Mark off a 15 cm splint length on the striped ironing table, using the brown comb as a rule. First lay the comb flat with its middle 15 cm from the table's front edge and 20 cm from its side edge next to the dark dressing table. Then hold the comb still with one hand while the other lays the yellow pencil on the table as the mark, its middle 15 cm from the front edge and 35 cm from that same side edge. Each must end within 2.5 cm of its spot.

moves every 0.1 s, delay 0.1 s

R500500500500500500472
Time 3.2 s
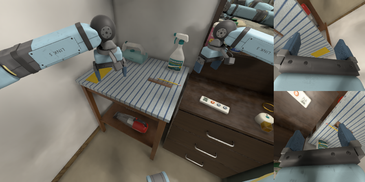C544 R593586379500600500404500471094e661555307 L479576351500600500404500471094e394549302

R496502502500504500500
R490506506500511500500
R482511511500519500500
R474515515500528500500
R469518518500534500500
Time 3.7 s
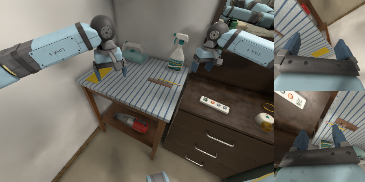C544 R587589382500600500400500493066e658558311 L479576351500600500404500471094e394549302

R467519519500535500500
R467519519500536500500
R467518519501536500500
R467518519501536500500
R467519519500536500500
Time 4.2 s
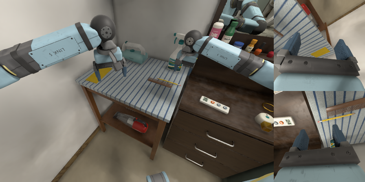C544 R567601394500600500423500564066e639571327 L479576351500600500404500471094e394549302

R467519519500536500500
R467519519501536500500
R467519519501536500500
R467519519500536500500
R467518520500536500500
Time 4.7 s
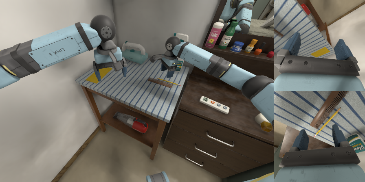C544 R548611405500600499483501599066e620579336 L479576351500600500404500471094e394549302

R467518520501536500500
R469520519501535500500
R470524517501533500500
R478525513501524500500
R489525507501512500500
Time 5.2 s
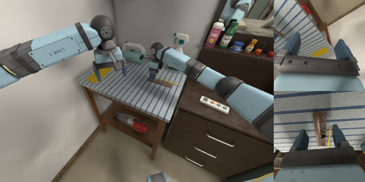C544 R532624414500600499543501590066e600585341 L479576351500600500404500471094e394549302

R498517502
R500507500
R501501500500500500500
R500500500
hold
R500503500e499504498
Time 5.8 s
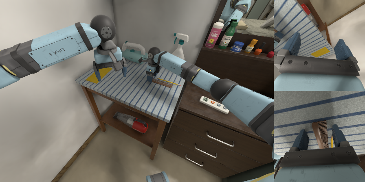C544 R531628414500600500547500588066e598587341 L479576351500600500404500471094e394549302

R500508500e498506497
R500511500
R500512501500501500460
R500509500500501500460
R500504500500500500460
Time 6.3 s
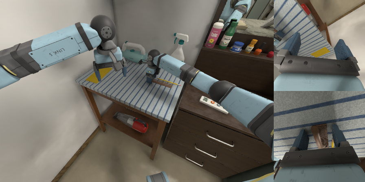C544 R531633415500600500547500588049e597589340 L479576351500600500404500471094e394549302

R500504499500500500461
R500504499500500500500
R500499499
R500491500
R500483500
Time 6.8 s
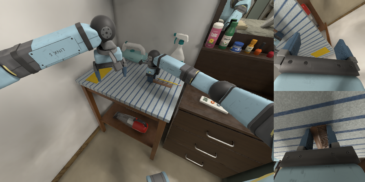C544 R531632415500600500547500588039e598588340 L479576351500600500404500471094e394549302

R500480500
R500486500
hold
hold
hold
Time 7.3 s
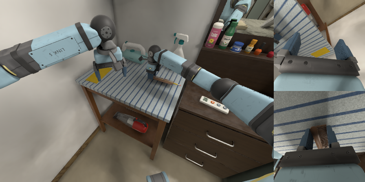C544 R531625415500600500547500588039e598586341 L479576351500600500404500471094e394549302

R499499499500499500500
R497499494500494500500
R495500488500487500500
R492501480500478500500
R489500473500470500500
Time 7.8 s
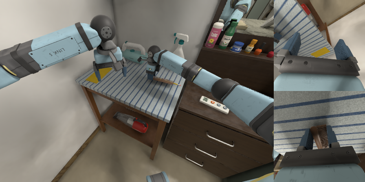C544 R530625411500600500533500594039e601587340 L479576351500600500404500471094e394549302

R487500470500467500500
R487500469499466500500e508503496
R486500468499465500500e506504496
R487500468499465500500
R487500469499465500500
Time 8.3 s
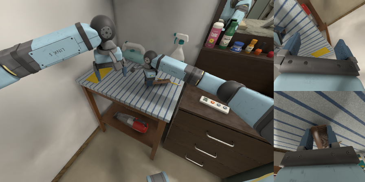C544 R522625394500600500469500595039e606587338 L479576351500600500404500471094e394549302

R486500469500465500500
R486500469500466500500
R487501470499467500500
R490509476499474500500
R494517485500483500500
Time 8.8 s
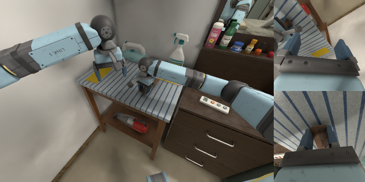C544 R515626377500600500417500556039e607587338 L479576351500600500404500471094e394549302

R498518493500492500500
R499515498500498500517
R500508500
hold
hold
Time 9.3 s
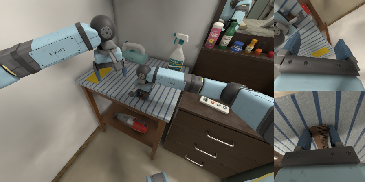C544 R514633374500600500412500547056e607589337 L479576351500600500404500471094e394549302

hold
hold
R500493501500501500500
R502483502500503500500 L501502501500501500472
R513478510499513501500 L506508505502504501500
R524481519497524502478e514497496 L514517509505508501500
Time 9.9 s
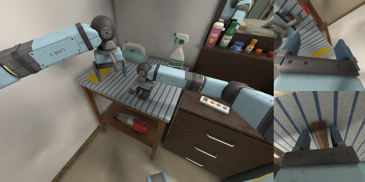C544 R517626376499600499416500555056e609586337 L481578352500600501404500474075e395550303

R531488525497530503500 L523529516508513501500
R533495527497533503500 L529538522510518502500
R534497527497534503500 L532542523512521501500
R535497527498534504500 L533543523513521500500
R534497527499535504500 L534543524513521499500
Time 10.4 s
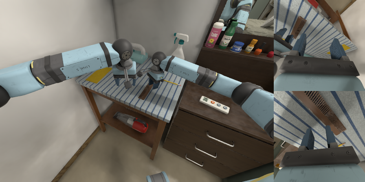C544 R533623389492600496459500591034e617586334 L494596362500598518400500503066e404555306

R534497527499535504500 L534544524512521497500
R535497528500534504500 L533543524512521496500
R534497527501534504500 L531541522512520496500
R533501526501533504500 L525532517509515497500
R530505524501530504500 L517522512506510497500
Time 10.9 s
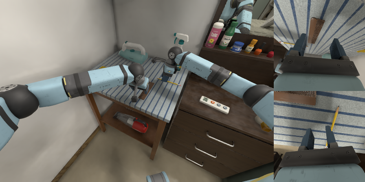C544 R552621404484599504525500597034e626585329 L512619374516592536409500541066e418566307

R519512515501519502500e504507493 L508511506504506498500
R508518506501508500500
R501513502
hold
R500500499
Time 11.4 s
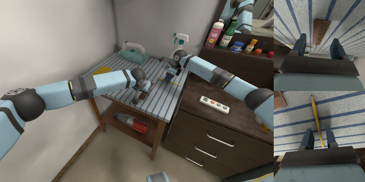C544 R559627410483598509548500588034e628588327 L516623376520590539412500547066e421569307

hold
R500501500 L500502501
R500505500 L503509505
R500510499 L505516508500499500500e512511499
R500512499 L504518505
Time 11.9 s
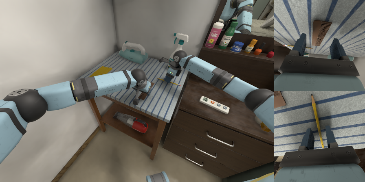C544 R559629410483598509548500588034e628588326 L517627379520590539412500547066e424571307

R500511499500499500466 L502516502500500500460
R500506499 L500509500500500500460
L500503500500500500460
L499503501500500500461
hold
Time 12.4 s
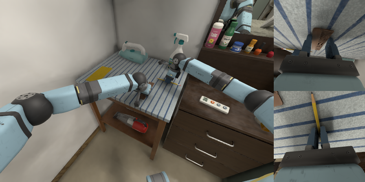C544 R559631409483598509547500588006e628589326 L517630379520590539412500547039e425574307

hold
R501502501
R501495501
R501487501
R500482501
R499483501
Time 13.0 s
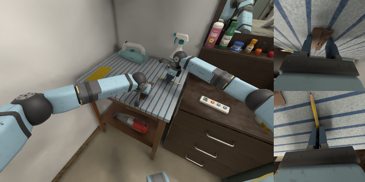C544 R559626410483598509547500588006e629587327 L517630379520590539412500547039e425574307

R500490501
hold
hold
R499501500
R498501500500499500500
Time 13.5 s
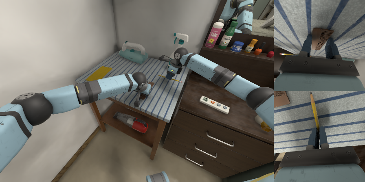C544 R559624410483598509547500588007e629586327 L517630379520590539412500547039e425574306

R490500500500494500500
R479500499500487500500
R464501498500478500500
R453501497500471500500
R447500497500467500500
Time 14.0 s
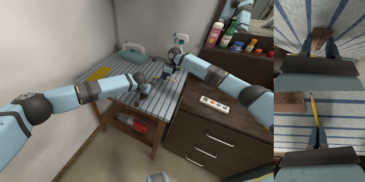C544 R544624408481598503516500599005e619587333 L517630379520590539411500547039e425574307

R445500497500465500500
R445500497500465500500
R445500497500465500500
R444500497500465500500
R444501497500465501500
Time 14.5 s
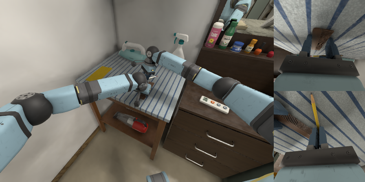C544 R513624406483598490450500586005e594584343 L517630379520590539411500547039e425574307

R445501497500466501500e445493510
R448502497500467500500e444491507
R459509498501474500500e454493503
R474517499501484500500
R489519499500492500500
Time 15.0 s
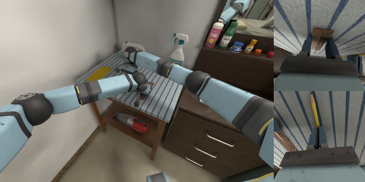C544 R489628405490598483413500549005e568581346 L517631379520590539412500547039e425574306

R497515500500497500518
R500509501
hold
R500504500
hold
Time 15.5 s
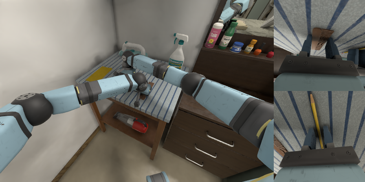C544 R488632405491598483412500547023e566582345 L517631379520590539411500547039e425574307

hold
hold
R500492500
R500480500 L499503501500500500531
R500467501
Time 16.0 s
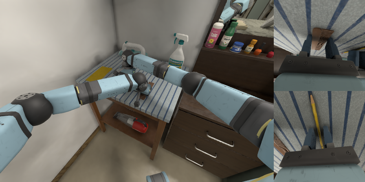C544 R488629405491598483411500547023e566581345 L517631379520590539411500547039e425574306

R500460501500501500540
R500458500500500500540
R500458500499500500540
R501457501499500500540
R501459501500500500531e500485505 L502502500
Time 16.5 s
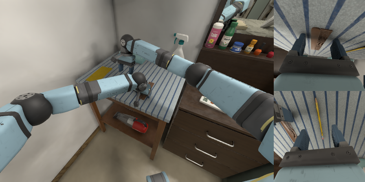C544 R488604405491598482412500547082e569570350 L517631379520590539411500546070e425574306

R500466500 L501494499
R500474500 L500483496500500500525
R500486500 L494470486
R500496500 L489463475
L485463470
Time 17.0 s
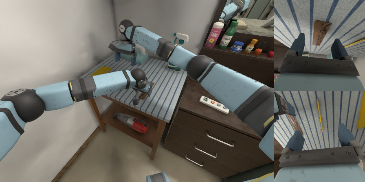C544 R488592405491598483412500547094e569566351 L515621374520590539411500546085e421570307

L485467468e470486496
L488474474e478491496
L492482483e486494497
L496491491
hold
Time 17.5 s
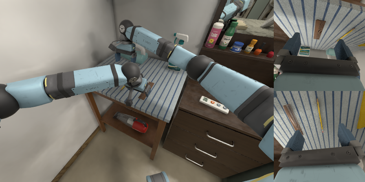C544 R488592405491598483412500547094e569566351 L509606361520590539411500546094e406563305

L500500500
hold
hold
hold
R500500500
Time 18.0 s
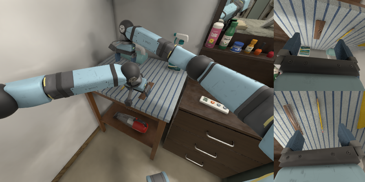C544 R488592405491598482412500547094e569566351 L509606361520590539411500546094e406563305

hold
hold
hold
hold
hold
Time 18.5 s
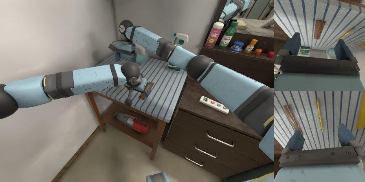C544 R488592405491598482412500547094e569566351 L509606361520590539411500546094e406563305

done
